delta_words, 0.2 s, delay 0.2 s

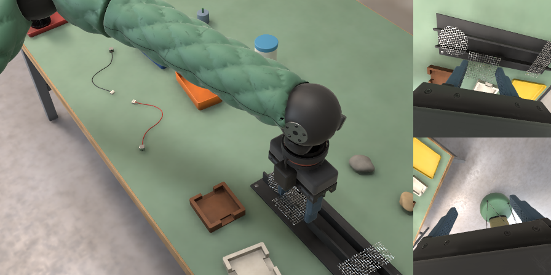R -55 570 124, 0 100 0, -11 0 -99, 110. L 113 759 532, -1 100 0, 55 0 -84, 59. Camera 829, -4 74 67, 100 5 0

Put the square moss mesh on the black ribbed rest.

R right 0 tipaway 0 L right 44 down 14 near 12 ccw 1 close 5
